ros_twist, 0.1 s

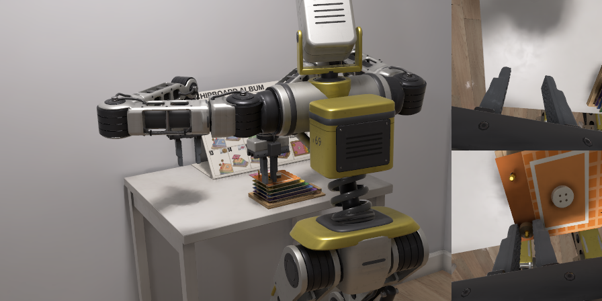R 246 86 80, 0 0 -100, 15 -99 0, 17. L 324 296 144, 1 0 -100, 0 -100 0, 40. Base. Camera -1269 672 653, 92 -28 -29, -31 -95 -5

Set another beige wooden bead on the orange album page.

right_twist: {linear: {x: -0.001, y: 0.001, z: -0.003}, angular: {x: 0.00, y: 0.00, z: 0.00}}
right_gripper: {position: 0.032}
left_twist: {linear: {x: 0.000, y: 0.000, z: 0.000}, angular: {x: 0.00, y: 0.00, z: 0.00}}
left_gripper: {position: 0.040}
cmd_vel: {linear: {x: 0.000, y: 0.000}, angular: {z: 0.00}}
